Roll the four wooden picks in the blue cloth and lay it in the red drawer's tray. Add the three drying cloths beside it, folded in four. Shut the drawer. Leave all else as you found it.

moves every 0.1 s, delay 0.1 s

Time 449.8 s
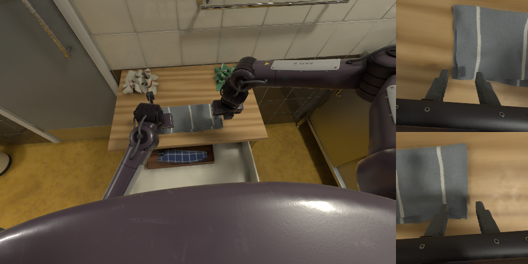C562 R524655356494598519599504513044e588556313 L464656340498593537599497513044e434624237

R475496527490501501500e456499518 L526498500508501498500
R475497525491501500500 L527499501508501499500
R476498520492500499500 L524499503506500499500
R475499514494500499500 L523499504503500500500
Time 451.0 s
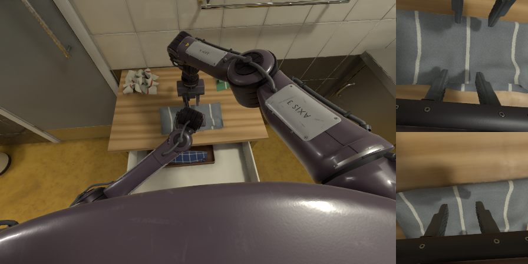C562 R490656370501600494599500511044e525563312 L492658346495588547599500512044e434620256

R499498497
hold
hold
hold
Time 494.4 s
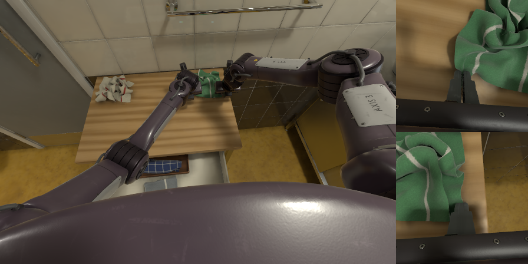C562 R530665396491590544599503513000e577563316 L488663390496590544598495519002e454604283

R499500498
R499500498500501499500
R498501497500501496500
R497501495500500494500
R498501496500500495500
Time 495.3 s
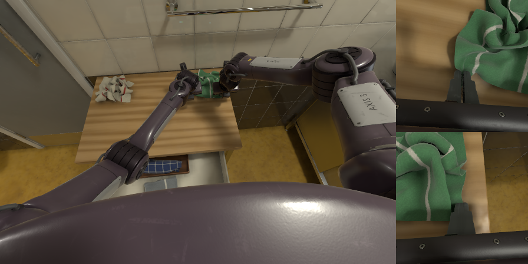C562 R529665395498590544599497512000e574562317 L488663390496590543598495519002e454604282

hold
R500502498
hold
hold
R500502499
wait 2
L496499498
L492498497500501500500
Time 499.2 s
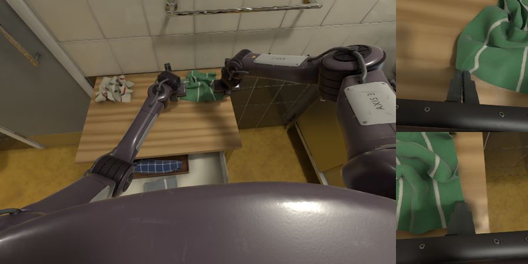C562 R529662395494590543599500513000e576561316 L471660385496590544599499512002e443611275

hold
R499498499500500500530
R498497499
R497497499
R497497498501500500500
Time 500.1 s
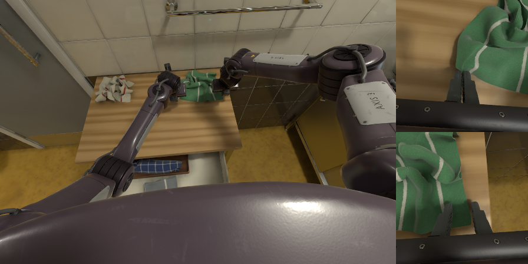C562 R527661395494590544599500513030e576561316 L471660385496590544599499512002e443611275

R501499495500499500500
R503500491500498500500
R505501489500498500500
R505503489500497500500
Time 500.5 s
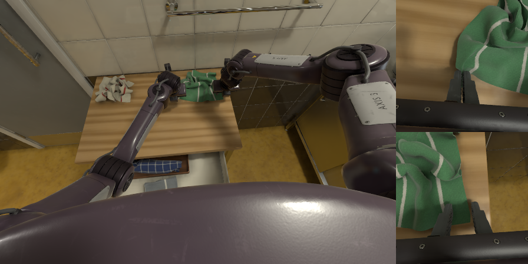C562 R528661392494590543599500514030e579560315 L471660385496590544599499512002e443611275

R504506492
R501507495
R500504498
hold
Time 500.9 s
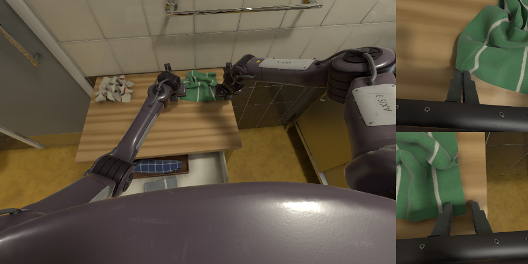C562 R530664390493590543599500517030e581561315 L471660385496590544599499512002e443611275

hold
hold
R499499499
R499500500
R499501500
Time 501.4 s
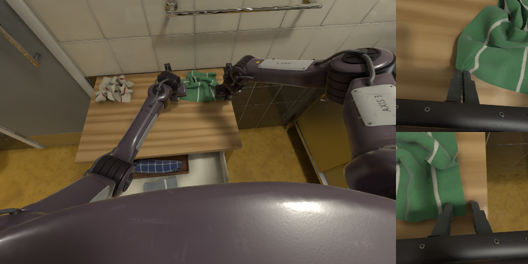C562 R530665390493590543599500517030e580562315 L471660385496590544599499512002e443611275

R499501499
R499501499
R499502500
hold
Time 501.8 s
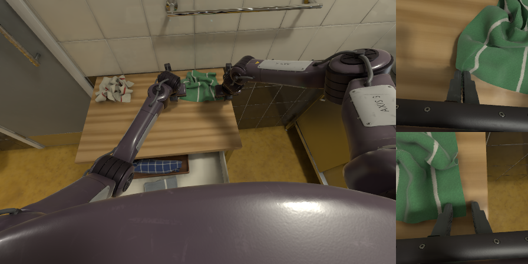C562 R529665391492590543599500517030e580562315 L471660385496590544599499512002e443611275

R500502499
hold
hold
R500502498500500500493
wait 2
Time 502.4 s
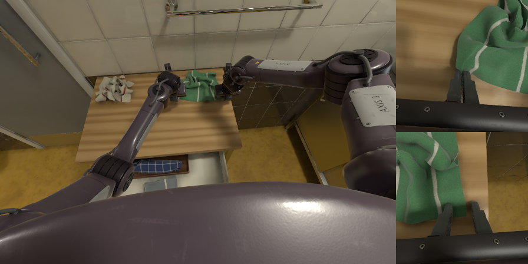C562 R529665391492590543599501517030e580562315 L471660385496590544599499512002e443610275

hold
R501502499500500499493
hold
R501502498500500499494
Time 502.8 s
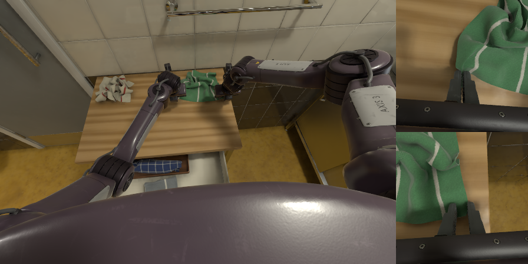C562 R529665391492590544599501517016e580562315 L471660385496590544599499512002e443610275

hold
R501503498499500499496
hold
R500503498500500500497
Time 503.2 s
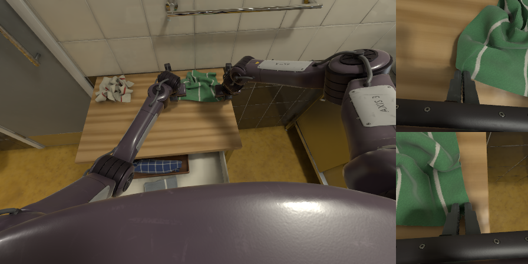C562 R529665391492590544599500517008e580562315 L471660385496590544599499512002e443610275

hold
R501503498
hold
R501503498499500499500
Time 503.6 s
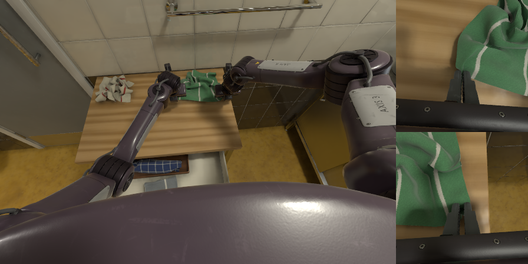C562 R529665391492589544599501517007e580562315 L471660385496590544599499512002e443610275

hold
hold
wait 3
R500499496 L498497497
R499494495500500500500 L496493495
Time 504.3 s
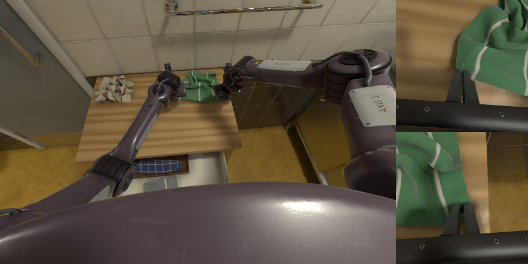C562 R529665391492590543599500517007e580562315 L471660385496590544599499512002e443611275

R497487494500499501500 L495489493
R496481492500499501497 L494486491501500500500
R495477491500499502500 L492484489
R494475490 L492482488501500500500
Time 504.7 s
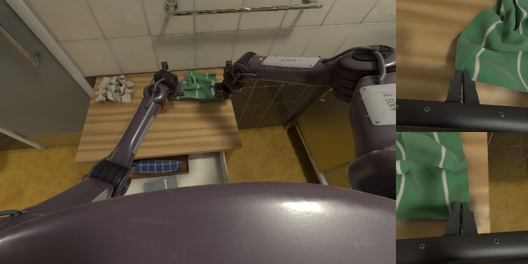C562 R528657388490589544598503518002e585558313 L468654381496589545599499512002e441613271

R495475489501499501504e508486498 L493480488501500500500
R495475489502499501500 L493479488502500500500
R495474489503499501500 L494478487503500501500
R496473488504499500500 L494477487503500501500
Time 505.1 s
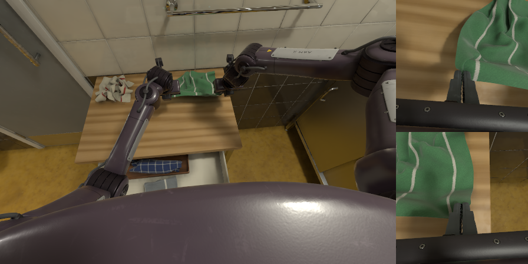C562 R526646383488588546598504519002e590553312 L466645376495588548599499512002e438616266

R497473487504499500500 L494475487503500501500
R497473487504499501500 L494474486504500501500
R497474487504499500500 L495473486504500501500
R497474486503499500500e507488495 L495474486503500501500
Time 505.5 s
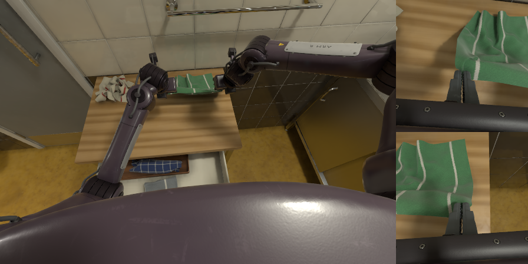C562 R524634378486585551598503521002e596548308 L463634371494585553599499512002e435617262

R497474486503499500500e507488494 L494474486503500501500
R497474486504499500500e507490495 L494474485504500501500
R497474486504499500500 L495474485504499501500
R497475486504499500500 L495475486504499501500
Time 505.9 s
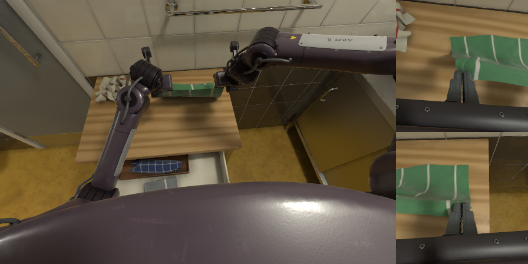C562 R523623372485582556597502523002e600544305 L462622365493582557599500512002e433618259

R498476486504500500500 L495476486504500501500
R498476486504500500500 L495476486504500501500
R498476486504500500500 L495476485504500501500
R497476486504501500500e501489497 L495476486504499500500
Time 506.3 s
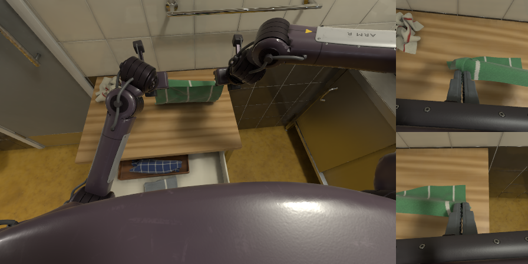C562 R522613366484578561597502524002e603541303 L460612358493578562599500512002e430619256

R497476486504501500500 L494477486504499500500
R497477486504500500500 L494477486504500501500
R498477486504501500500 L495477485504500501500
R499478485504501500500 L496478485504499501500
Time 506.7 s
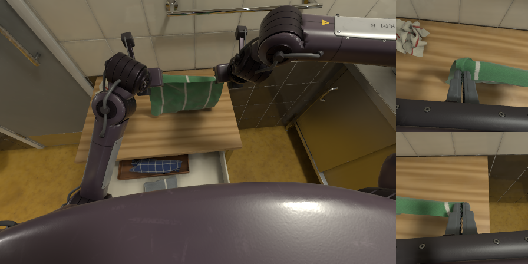C562 R521602360484574566597502523002e604536301 L459601352492574567599500512002e429619255

R498477485505501500500 L495478485504499501500
R498478485504501499500 L495478486504500501500
R498480486504500499500 L496480487504500501500
R498483488503500500500 L496482488504499501500
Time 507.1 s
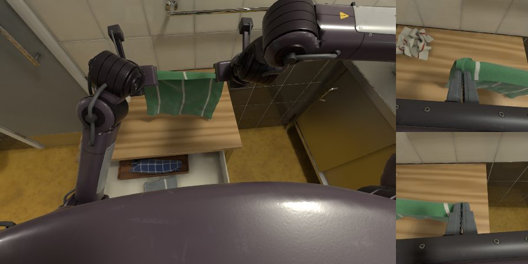C562 R520592354484569571597500522002e604532301 L458592346492569572599500511002e428619255

R499487491502501500500e496490500 L496486490
R499491493502501499500 L497490493502499500500
R500495496 L498495497
hold
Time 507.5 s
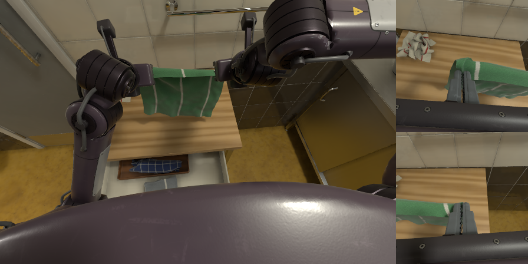C562 R520588352484567573598500521002e603529301 L457587344491567574599499512002e427619255

hold
hold
hold
hold
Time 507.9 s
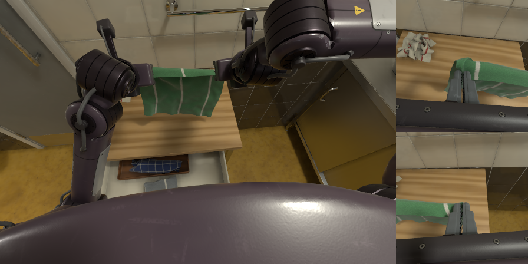C562 R520588352484567573598500521002e603529300 L457587344491567574599500512002e427619255

hold
hold
hold
hold
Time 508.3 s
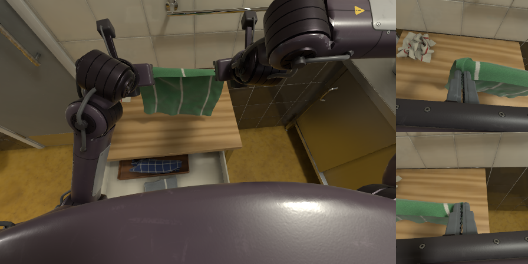C562 R520588352484567573598500521002e603529300 L457587344491567574599499512002e427619255

hold
hold
hold
hold
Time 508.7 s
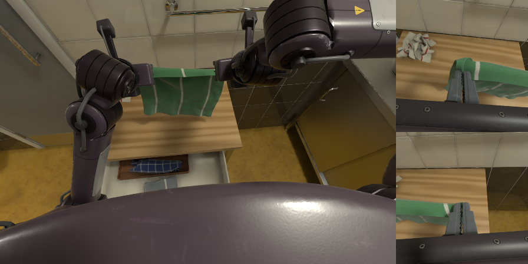C562 R520588352484567573598500521002e603529300 L457587344491567574599499512002e427619255

hold
hold
hold
hold
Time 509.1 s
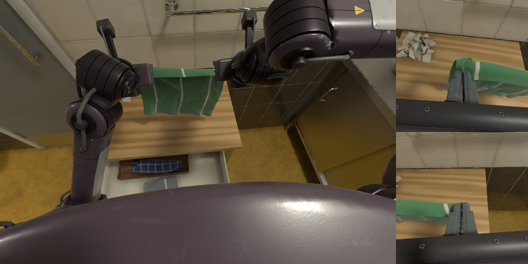C562 R520588352484567573598500521002e603529300 L457587344491567574599499512002e427619255

R501502493499499500500 L499503494499500501500
R501504488 L500506489
R501505484498498500500 L501510485498499500500
R501507481498498500500 L501513483497499500500
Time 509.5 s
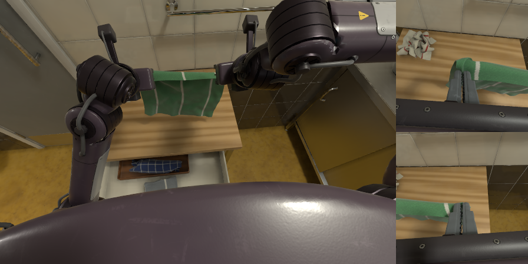C562 R520589347482568571597501523002e604530299 L458590340491568573599500512002e425619252

R501509481498498500500 L501515482497500500500
R501510482497497500500 L501517483497500500500
R501510485496496500500 L501517487497500500500
R500511489497497500500 L501516490497500500500
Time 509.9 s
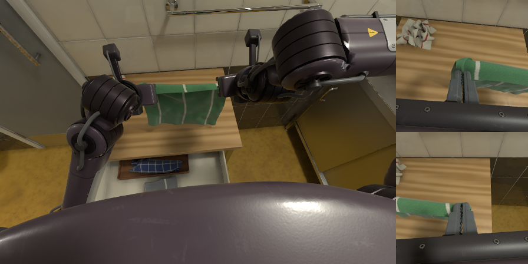C562 R520593341478570568596503528002e607532298 L458597333491571570599500512002e421620244

R500512494497498500500 L501516495496499500500e500501490
R499512498496498500500 L499516499496499500500e503501493
R499513503496499500500 L498515504496500500500e505502496
R499513507496501499500 L498515508496500500500e508503500
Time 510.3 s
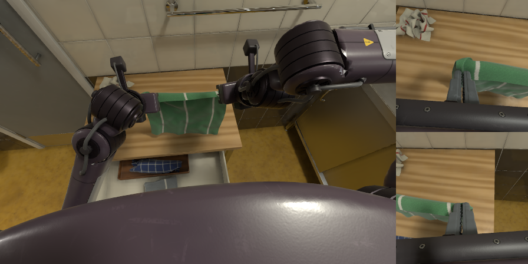C562 R520599340477573564595505530002e609535297 L458604333492575566599501512002e422621241

R499514511496501499500 L498514511496500500500e510503503
R498515513496500499500 L498514513497500500500e510503505
R499514513496500499500 L498513514497499499500e511503506
R499513513496501500500 L497513513496499499500
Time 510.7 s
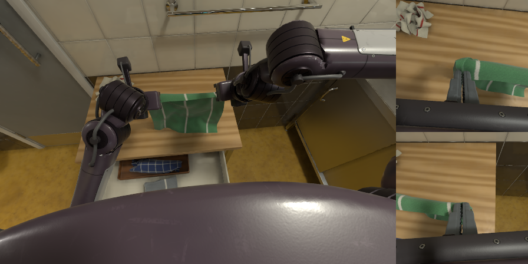C562 R520605346478577560596505528002e607537299 L458610338492579561599500512002e426622242

R498513513496501499500 L497513513496500500500
R498514512496501498500 L498513513497500500500
R498513512496501499500e491501508 L497513513497500500500
R498513512496501499500 L497513513497500500500
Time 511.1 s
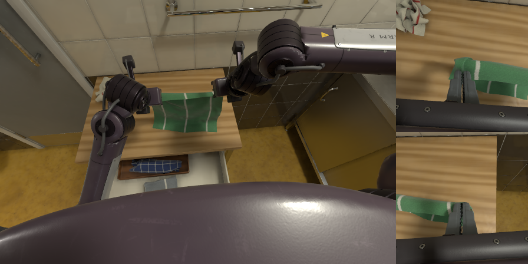C562 R519611352480581555596505526002e604539302 L457616344493582557599501512002e431622245

R499513513497501498500 L498513513497499500500
R499514513497501498500 L497513514497499500500
R498513513496501499500 L497513514496500499500
R498513513496501499500 L498513513496500499500
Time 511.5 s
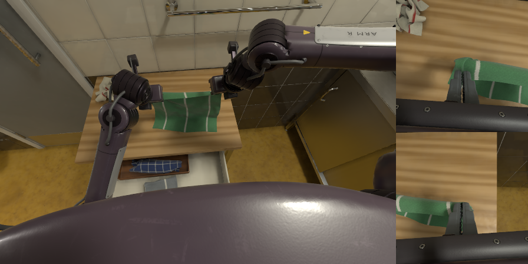C562 R518617358483584551597505524002e600540305 L456622350493585552599500512002e434622248

R499513513497501498500 L498513513497500500500
R499513512497501498500 L497513513497500500500
R498513512497500499500 L497513513497500500500
R499513512497499500500 L498512512497500500500
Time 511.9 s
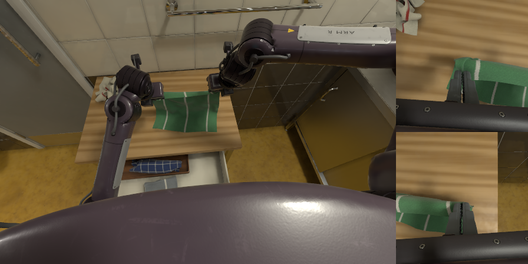C562 R517623364485587547597504523002e596543308 L456627356494588548599500512002e437621252

R499512512497500500500 L498512512497499500500
R499512511497500499500 L498512512498499500500
R498513512497499499500e488503507 L497512512498500500500
R498513512497499499500e487501507 L497512512497500500500
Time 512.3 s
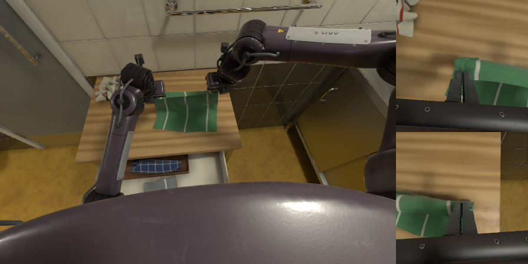C562 R516628369485589543597505523002e592544311 L455633362494590544599501512002e438620257

R499511510497500499500e488504507 L498510511497500500500
R500509509498500500500 L498509509498500500500
R500508506 L499507506499500500500
R500506504499500500500 L499506504499500500500
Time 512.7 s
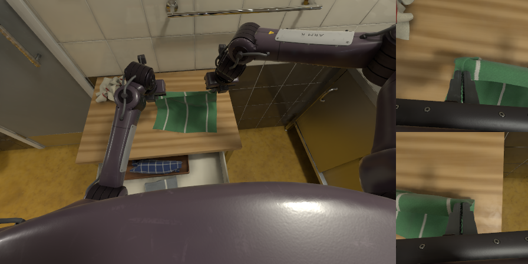C562 R516634373485591540597506523002e589547312 L454638366494591541599501512002e440619260

R500503502499500499500
hold
hold
hold
